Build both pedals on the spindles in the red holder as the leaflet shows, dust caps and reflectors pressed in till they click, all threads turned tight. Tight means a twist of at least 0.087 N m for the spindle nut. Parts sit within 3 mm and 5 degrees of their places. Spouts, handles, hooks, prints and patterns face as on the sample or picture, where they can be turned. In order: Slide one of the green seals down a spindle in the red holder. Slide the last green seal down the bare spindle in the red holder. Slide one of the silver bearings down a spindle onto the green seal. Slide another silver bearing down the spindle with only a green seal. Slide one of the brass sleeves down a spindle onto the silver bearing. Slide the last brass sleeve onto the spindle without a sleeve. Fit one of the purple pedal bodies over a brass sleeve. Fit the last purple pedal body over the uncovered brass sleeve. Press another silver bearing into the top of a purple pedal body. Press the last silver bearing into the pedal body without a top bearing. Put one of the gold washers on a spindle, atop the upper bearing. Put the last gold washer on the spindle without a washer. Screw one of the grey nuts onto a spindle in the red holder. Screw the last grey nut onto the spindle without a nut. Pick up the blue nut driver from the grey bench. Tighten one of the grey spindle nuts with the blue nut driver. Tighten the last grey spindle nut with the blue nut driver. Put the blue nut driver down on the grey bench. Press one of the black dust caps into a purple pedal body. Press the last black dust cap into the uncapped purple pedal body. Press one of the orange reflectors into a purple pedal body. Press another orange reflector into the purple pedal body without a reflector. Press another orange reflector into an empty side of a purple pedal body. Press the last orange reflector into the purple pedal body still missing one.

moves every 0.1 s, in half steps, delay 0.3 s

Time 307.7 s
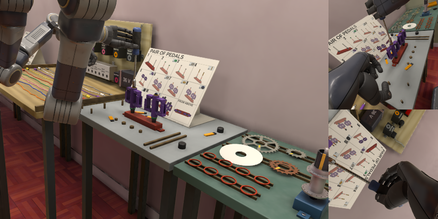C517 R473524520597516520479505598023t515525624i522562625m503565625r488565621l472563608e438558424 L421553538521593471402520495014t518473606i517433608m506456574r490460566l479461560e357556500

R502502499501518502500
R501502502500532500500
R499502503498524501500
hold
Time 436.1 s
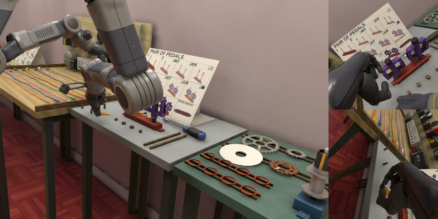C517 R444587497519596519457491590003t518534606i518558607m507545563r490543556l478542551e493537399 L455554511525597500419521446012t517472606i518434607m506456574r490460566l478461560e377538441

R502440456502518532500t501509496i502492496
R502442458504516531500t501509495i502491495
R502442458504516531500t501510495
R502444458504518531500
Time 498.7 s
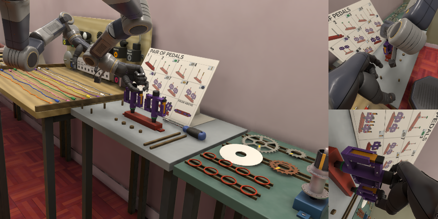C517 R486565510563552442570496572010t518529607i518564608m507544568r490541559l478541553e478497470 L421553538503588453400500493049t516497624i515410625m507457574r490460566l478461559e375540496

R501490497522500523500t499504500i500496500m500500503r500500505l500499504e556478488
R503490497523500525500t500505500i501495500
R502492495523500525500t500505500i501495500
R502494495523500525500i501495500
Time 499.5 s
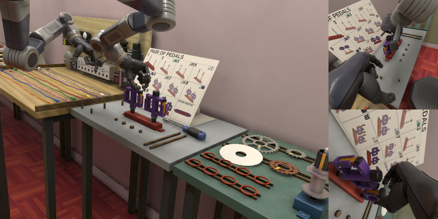C517 R485564511541583463570497571001t518535607i519558608m506544574r490541566l478539560e500493462 L421553538503588453400500493049t516497624i515410625m507457574r490460566l478461559e375540496

R502498495523500525500t500503500
R502500495523500525500t500503499
R502500495523500525500t500504499
R502500495523500525500t500504499e539508447
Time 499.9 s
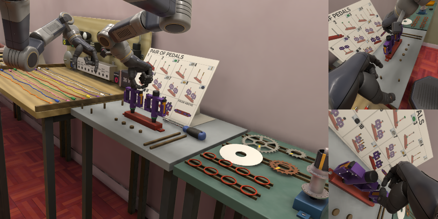C517 R485565511523595479571498570000t517537607i519552608m506544574r490541566l478539560e511493453 L421553538503588453400500493049t516497624i515410625m507457574r490460566l478461559e375540496

R503500497523500525500t500504500i500499499
R502500495523500525500t501501499i501497498m500500499r500500499
R502502495522500523500t501501499i501496498m500500497r500500497l501501498
R502508495518500517500
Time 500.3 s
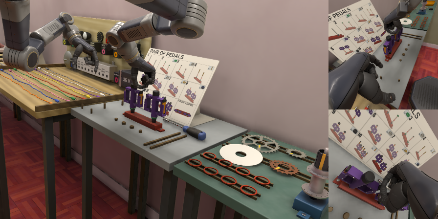C517 R485565511504600496572500570000t517540607i519552609m506544574r490541566l478539560e519496442 L421553538503588453400500493049t516497624i515410625m507457574r490460566l478461559e375540496

R500514496511500511500m500500497r500500497l501500497
R499518498505500507500m500500497r500500497l500500498e502506488
R499520498m500500497l500500498
R499522498t501506497i501495497l500501499
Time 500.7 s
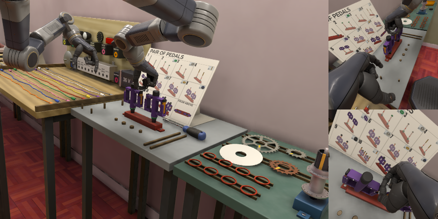C517 R484567511491599509572500570000t518539606i520551608m506544571r490541563l479539557e523500431 L421553538503588453400500493049t516497624i515410625m507457574r490460566l478461559e375540496

R498526496t502514492i502488492l500501499
R498532496t503521487i504482487m500500498r499501498l500501498
R498538496t503521487i503482487m500500497r500500497
R498540496r500500497l500501498
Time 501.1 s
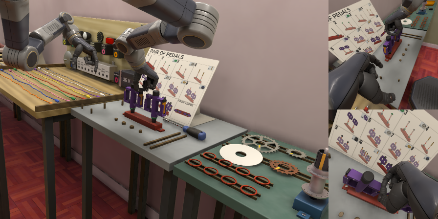C517 R485568512490599511572500570000t518540604i520550606m506544568r490541561l479540555e523500431 L421553537503589454400500493049t516497624i515410625m507457574r490460566l478461559e375540496

R498544494i504482488m500500497r500501497l500501498
Rl500501498
Rm500501498l500501498
Rr500501499
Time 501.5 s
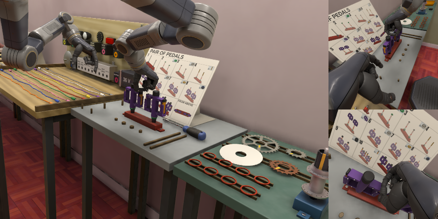C517 R485568512490599512571499570000t517540603i520550605m506544565r490541558l478541553e523501430 L421553537503589454400500493049t516497624i515410625m507457574r490460566l478461559e375540496

Rt500500503i499501503m500500510r500498509l501497508
Rm500499511
R500534496
R500522496t500493504i498511504m500500502r500500502l500500502
R500504496t500491505m500500501r500500501e500494506
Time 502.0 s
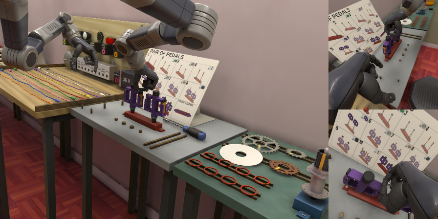C517 R484569512490599512571499570000t517539603i520550604m506544568r490541561l479540555e523501430 L421553537504589454400500493049t516497624i515410625m507457574r490460566l478461559e375540496

R498484496t501489505i498513504e505484507
R498470496t500490505i498510504
R498464494t500496501i499503501
R498476494t500501499i500499500 L498498494500500500500
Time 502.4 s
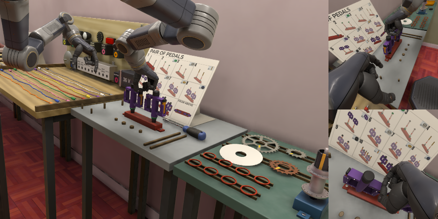C517 R485568512489599510571501570000t517536605i518558607m506543574r490540566l479539559e523500431 L421553538503588453400500493049t516497624i515410625m507457574r490460566l478461559e375540496

Rt500503498 L498498496
Rt500503499
R500500500
hold
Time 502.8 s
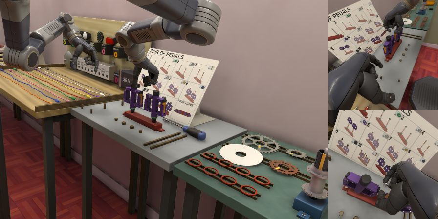C517 R484562511490599510572501570009t518530607i518563608m506543574r490540566l479539559e524498431 L421553538503588453400500493049t516497624i515410625m507457574r490460566l478461559e375540496

hold
R505496487500496500500t499491501i499509500 Lt500498500i501502500
R512492476501492502500t500495500i500505500 Lt499499499i501501499
R521486457502488506500t499488500i499511499e530480440 Li500501499
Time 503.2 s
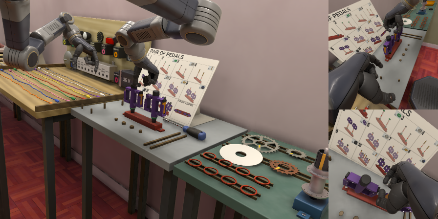C517 R484563512490599509572501570006t518532607i518562608m506543574r490540566l479539559e524498431 L421553538503588453400500493049t516497624i515410625m507457574r490460566l478461559e375540496

R527482446506484508500t498486505i498515507e533478417
R518488460502488506500t497482512i498516512e514508429
R505496485501496502500t498487512e491544456
Rt498493508i500506506e478560472
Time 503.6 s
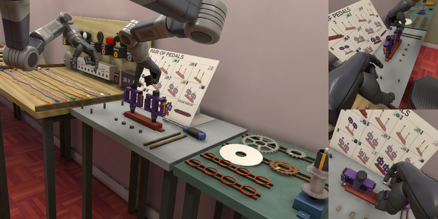C517 R488560505486599510566502575019t517523607i517571608m506543574r490540566l479539559e529494419 L421553538503588453400500493047t515496623i515411624m507457574r490460566l478461559e375540496

R498500501t498498503e472562475
Rt499499501e469562476
Rt502499500e465560478
R510492477501494502500t502497503i500502503e478538453
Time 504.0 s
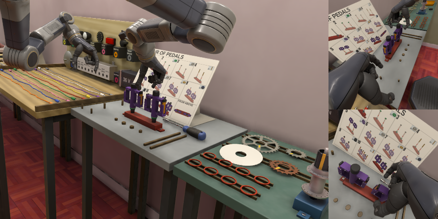C517 R489559502484598510564502577043t514507620i515587621m506543575r490540566l479539559e526506411 L421553538503588453400500493047t515496623i515411624m507457574r490460566l478461559e375540496

R530482442503482507500e504494405
R542478418505474513500e517458372
R546480408505472513500e515436367
R546486408505472513500e508418376
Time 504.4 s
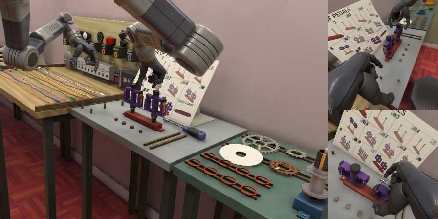C517 R491558499482598510561503579046t515505622i515589623m506543575r490540566l479539559e522512399 L421553538503588453400500493047t515496623i515411624m507457574r490460566l478461559e375540496

R545494408505470513500
R544498411505472513500e492406406
R545498415505474511500e479432422
R546500416505474511500e464470433
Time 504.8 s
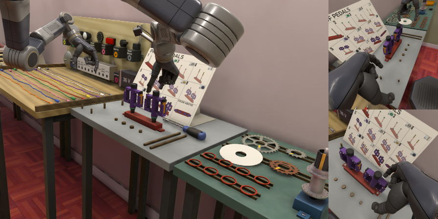C517 R500554479471595509542504591047t515504624i515589624m506543575r490540566l479539559e523496371 L422553537503588453400500493047t515496623i515411624m507457574r490460566l478461559e375540496

R544500413505472513500e454498441
R541498416505472513500e455516454
R536498425505474511500e466520471
R529498439504478509500e479516485
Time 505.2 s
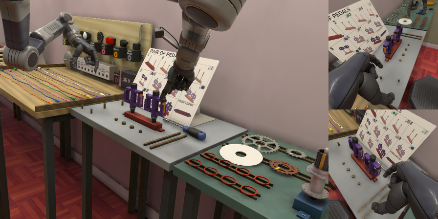C517 R510555460462592506524503597047t515504624i515589624m506543575r490540566l479539559e515487355 L421553538503588453400500493047t515496623i515411624m507457574r490460566l478461559e375540496

R519498458503486507500e489508494
R510500477502492504500
R503500490
R498500496500498500500
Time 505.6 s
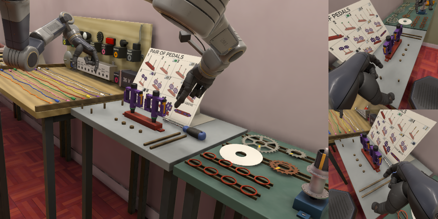C517 R518554445454589502507501600047t515504624i515589624m506543575r490540566l479539559e509491350 L422553537503588453400500493047t515496623i515411624m507457574r490460566l478461559e375540496

hold
hold
hold
hold
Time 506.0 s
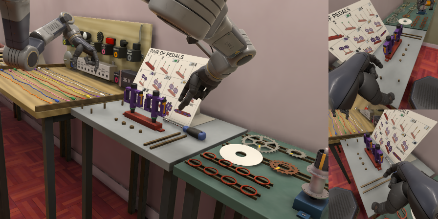C517 R519554443453588502504500600047t515504624i515589624m506543575r490540566l479539559e509491350 L422553537503588453400500493047t515496623i515411624m507457574r490460566l478461559e375540496

R496498502 L497500499
R494498502 L496500500
hold
L498500501
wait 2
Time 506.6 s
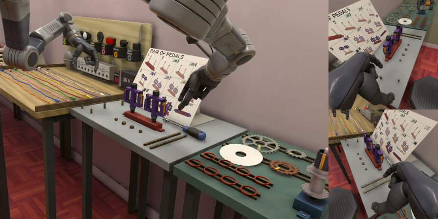C517 R518554443453588502504500600047t515504624i515589624m506543575r490540566l479539559e509491350 L421553537503588453400500493047t515496623i515411624m507457574r490460566l478461559e375540496

hold
hold
hold
hold
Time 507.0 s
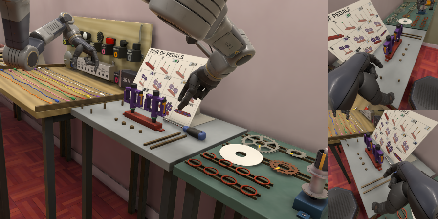C517 R518554443453588502504500600047t515504624i515589624m506543575r490540566l479539559e509491350 L421553538503588453400500493047t515496623i515411624m507457574r490460566l478461559e375540496

hold
hold
hold
hold
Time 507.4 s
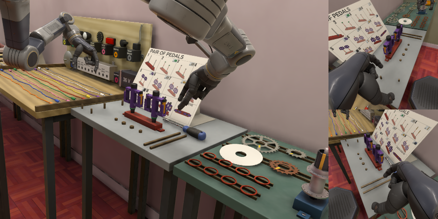C517 R518554443453588502504500600047t515504624i515589624m506543575r490540566l479539559e509491350 L421553538503588453400500493047t515496623i515411624m507457574r490460566l478461559e375540496

done
